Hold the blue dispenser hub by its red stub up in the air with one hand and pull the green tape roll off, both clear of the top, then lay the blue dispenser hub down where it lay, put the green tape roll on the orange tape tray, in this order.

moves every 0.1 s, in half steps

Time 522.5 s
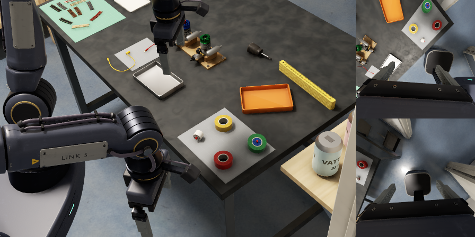C546 R471711389500600500472500404110e402627361 L479708503500600500472500404110e406623492

R497498499500500500496 L497498499500500500490
R503500505501496497500 L512508489502500499500
R509502516502490492492 L535522473504502500475
R514504522505486488500 L560536460508502502500
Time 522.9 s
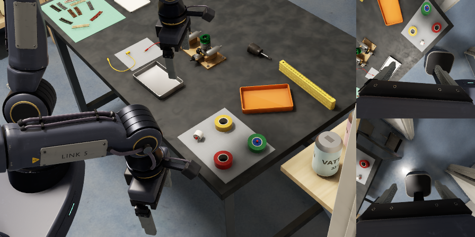C546 R472711391503600501476502403102e402627361 L484711500499600502471502404099e409624492

R515504523505486488495 L574546452511502503466
R516502525504486486500 L579550449510502501500
R516502528504486486497 L578554447510502501480
R514502524504486486500 L576554451510502501500
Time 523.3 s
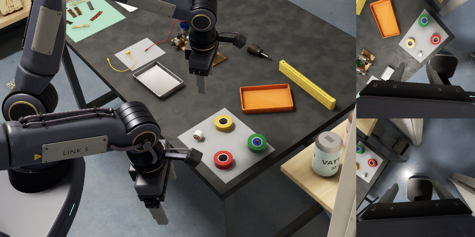C546 R476712397512599505486506401094e403627362 L500722490497600509470508405057e428630490

R514502524505484488495 L577556450512502500486
R515502526507484487500 L578560452512502500500
R516502525505486488496 L574560456510502501487
R514502524504486486500 L571566458510504501500
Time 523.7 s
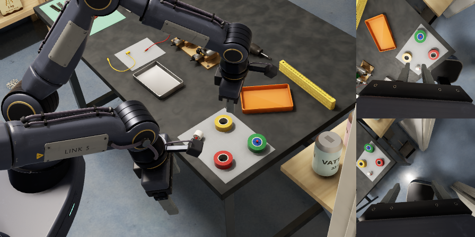C546 R480713402519598509498510401085e403627362 L516735481495598517468514406031e447640482

R515500526504486486496 L566572463509504500500
R515500526505486488500 L560578469509502500500
R515502526505486488497 L552582478509502500500
R514502522505486488500 L535574489509502500500
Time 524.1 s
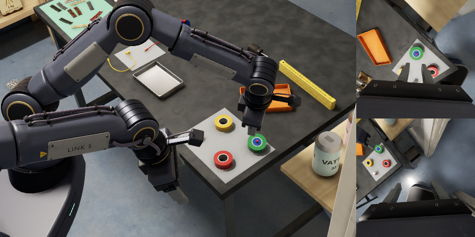C546 R483713408527595515509513401078e404628363 L528751475495597523466520408031e462654474

R512502521505486488500 L518562499
R506500515502492492500 L505536504
L499516503
R498498501
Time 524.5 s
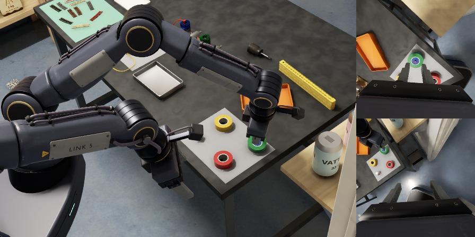C546 R485714411530594517514513402078e405628363 L530758475495597525466522409031e466661472

hold
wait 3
R496498497 L495496498
hold
R496498497
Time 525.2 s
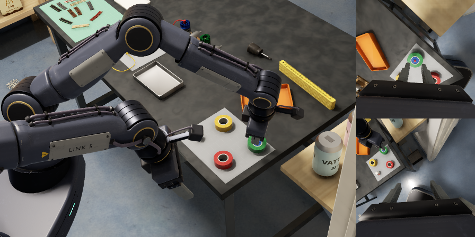C546 R485714410530594517514514402078e405628363 L530758475495597525466522409031e466660472

R496498497
hold
L498502501500500500493
R497498499 L501518506501500502500
L501532511500500504489
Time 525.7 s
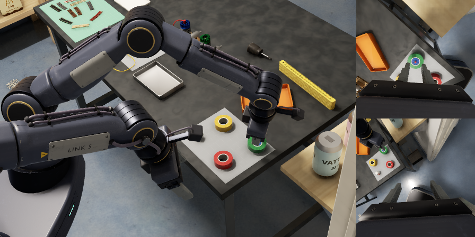C546 R485714410530594517514514402078e405628362 L530761476494597525466522409031e466662472

L499534510
L497526506500498500493
L497516504
L497510502500500500500
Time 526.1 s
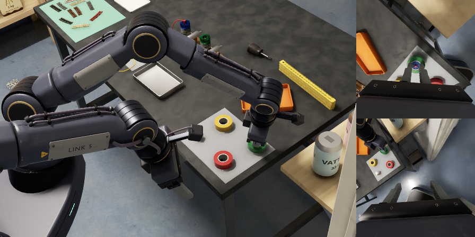C546 R485714410530594517514514402078e405628363 L530766478493597525466521408018e469666472

L498504501
hold
hold
L497498499500500500482
hold
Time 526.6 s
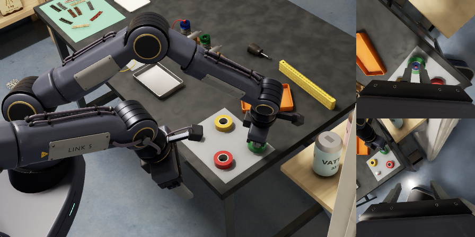C546 R485714410530594517514514402078e405628363 L530767478493597524466521408018e469666473

hold
hold
hold
hold
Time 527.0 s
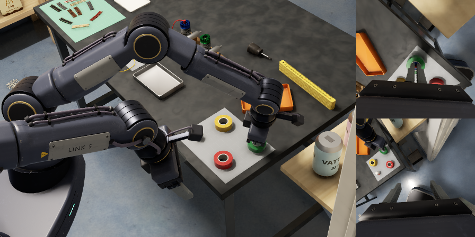C546 R485714410530594517514514402078e405628363 L530767478493597524466521408005e469666473

hold
hold
R516504528504488491500 L498480497498500501500
R533508555507476480500 L498460497492498502500
R543512572509470475500 L497448495483494507500
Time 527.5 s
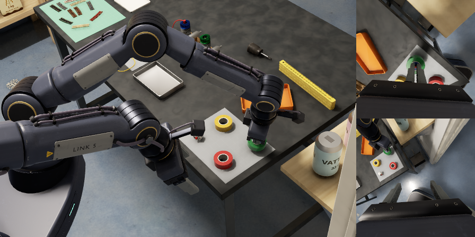C546 R488715416534591522523515404078e408629364 L530763477492597522466518408005e468665474

R544510574510470474500 L492448493475492512500
R546512578509468472500 L489448488467492514500
R545512576509468472500 L489446488465492515500
R542514575509470472500 L488446486467492514500
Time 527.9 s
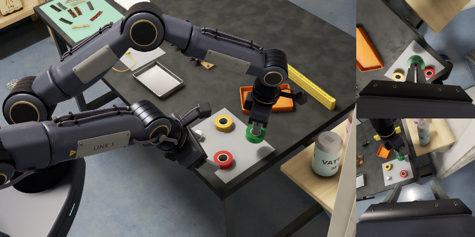C546 R497717429543584534543514411078e416635366 L529754476484599504470499405005e466664481

R544516574510470474500 L487446484467492514500
R544518574510468474500 L484446484467492514500
R545518571509468472500 L484448484468492516500
R542520571509470472500 L480448481468492516500
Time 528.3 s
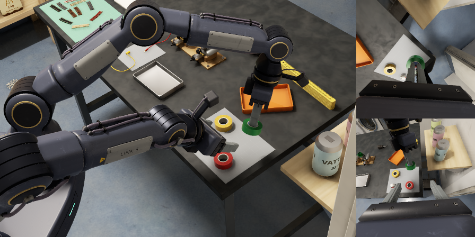C546 R507721447548571551566509425078e427645368 L526742473473594477478471407005e466666487

R539524570510470474500 L479448479467492514500
R533524559508472477500 L478448480468492513500
R528524546507478480500 L479452482471492514500
R514512524505488488500 L484470488482496508500
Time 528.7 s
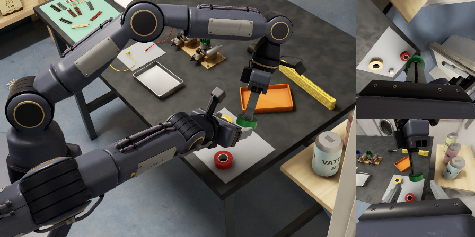C546 R515726459548560564580501440078e438661368 L522732469467583456487450415005e465667491

R504504507
hold
hold
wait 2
L496500497
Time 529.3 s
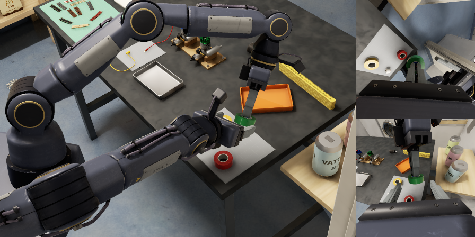C546 R516727460548559566581500441078e439663367 L522731469466581453488447416005e464668492

hold
hold
hold
R512514516501500497492
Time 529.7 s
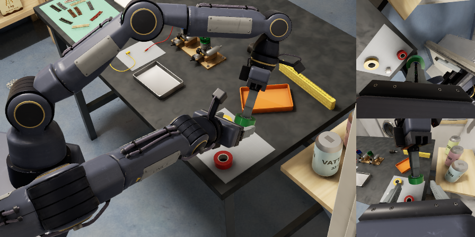C546 R516727461548559566581500441078e439663367 L522731469466581453488447416005e464667492

R524528535501500497487
R526534538
R518524529501500497485
R512516518 L496498497
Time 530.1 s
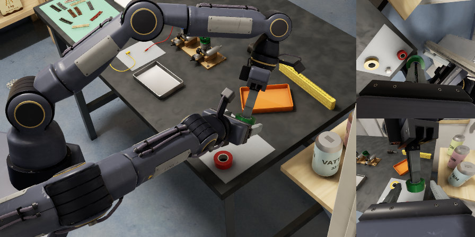C546 R521734468548558566581499441078e443671374 L522731469466581453488447416005e464667492

R508510514
hold
hold
hold
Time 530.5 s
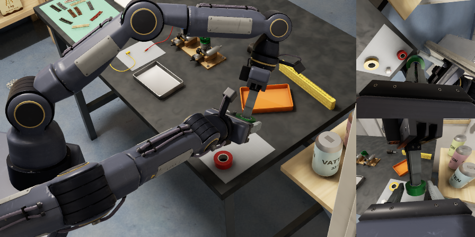C546 R522735469548557566581499441063e443674376 L522731469466581453488447416005e464667492

R497498499500500500478
hold
hold
hold
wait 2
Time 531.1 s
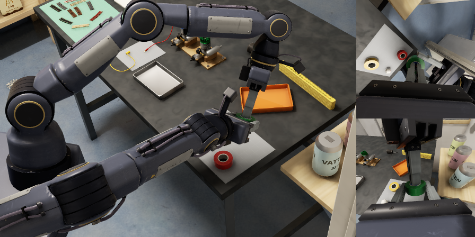C546 R522735469548558566581499441051e443674376 L522731469466581453488447416005e464667492

R495504496
R491512491
R487522484
R485530481
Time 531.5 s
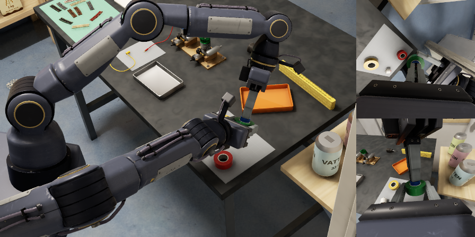C546 R521738467548558566581499441051e444674375 L522731468466581453488447416005e464667492

R482532480
R485530481
R489518485
hold
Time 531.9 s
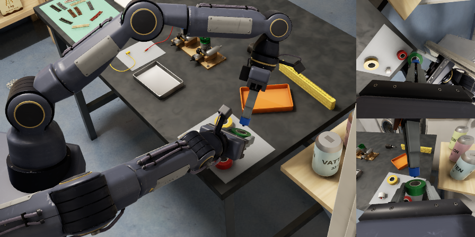C546 R519744464548558566581499441051e444675372 L522731468466581453488447416005e464667492

hold
R497498499
L498502501
L507524512500500496500
L517552527497500490500
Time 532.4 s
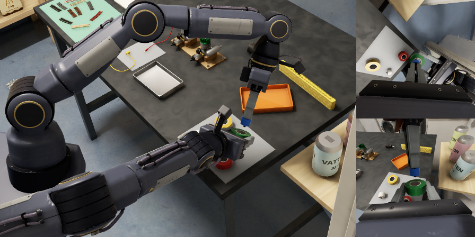C546 R519744464548558566581499441051e444675372 L522733469467582453487447416005e465669493

L526578538496500484500
L529588539496500481500
L524594535496500481500
L519592526496500481500
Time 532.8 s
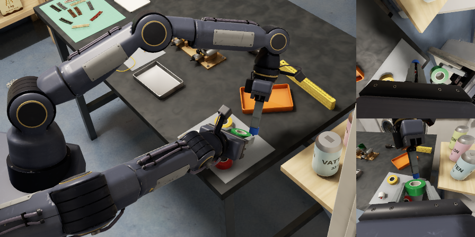C546 R519744464548558566581499441051e444675372 L529753478477583450480445419005e467679497

L511578515497500486500
L504560507499500489500
L501542502
L500526500
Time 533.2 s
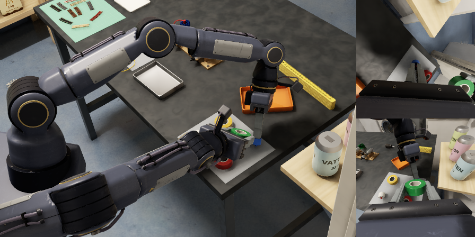C546 R519744464548558566581499441051e444675372 L530765479482584449477446419005e468686499

L497518499
L497512499
hold
hold
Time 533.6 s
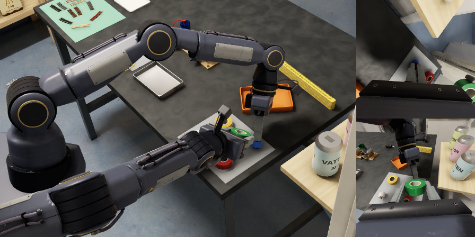C546 R519744464548558566581499441051e444675372 L530767480482584449477446419005e468688499

L497500499499500498515
hold
hold
hold
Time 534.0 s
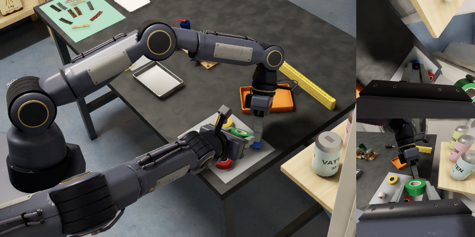C546 R519744464548558566581499441051e444675372 L530768480482584448477445420020e468688499

L497496499
L499480507
L501458513502500499517
L495430507499502498500
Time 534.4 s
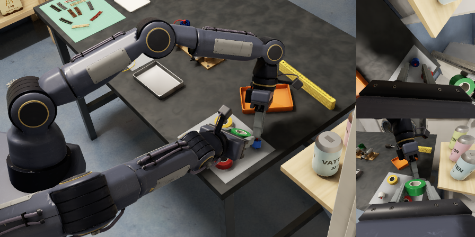C546 R519744464548558566581499441051e444675372 L531762482482584449476446419037e468687499

L484412493498502497524
L476402477496502497500
L469400465496504497519
L463412454496504497500
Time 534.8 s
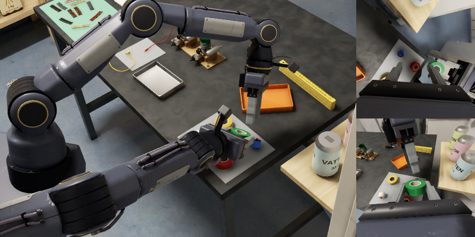C546 R519744464548558566581499441051e444675372 L526743477483583447473445421070e462671501

L460426449498502497500
L459450452496502497500
L467470457e477466504
L479488475
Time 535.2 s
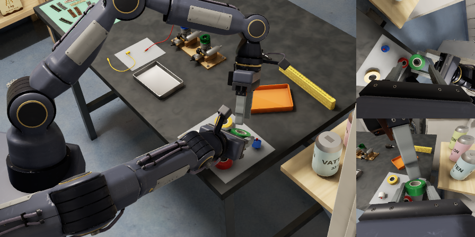C546 R519744464548558566581499441051e444675372 L519735468484583446472444422070e455658501

hold
hold
hold
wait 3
L499496498
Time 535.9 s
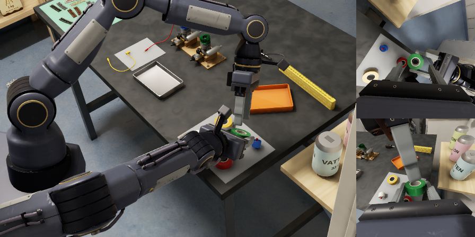C546 R519744464548558566581499441051e444675372 L519735467484582446472443423070e455658501

hold
hold
hold
L492516486502500499496
L487534477502500499494
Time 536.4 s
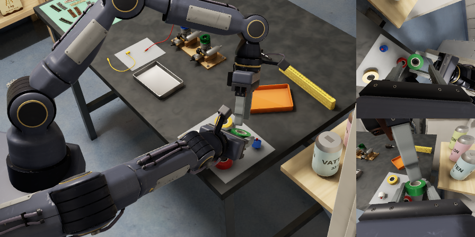C546 R519744464548558566581499441051e444675372 L519735467484583446472444422070e455658501

L488536475
L492526482
L494516485
L494512490
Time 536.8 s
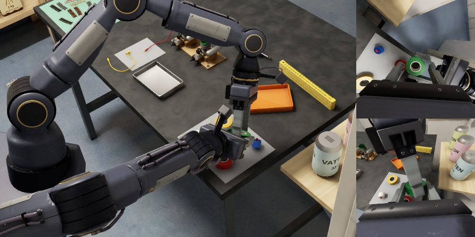C546 R519744464548558566581499441051e444675372 L517742463484583446472444422070e456659500

L496506493
hold
hold
L497496499500500500477
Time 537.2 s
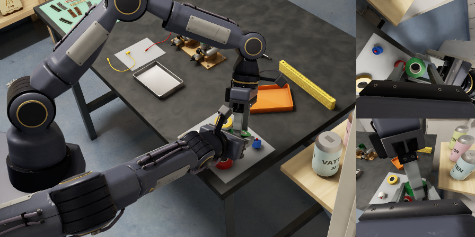C546 R519744464548558566581499441051e444675372 L517743462484583446472444422064e456659500

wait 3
L497498499
hold
hold
R497498499500500500521
hold
hold
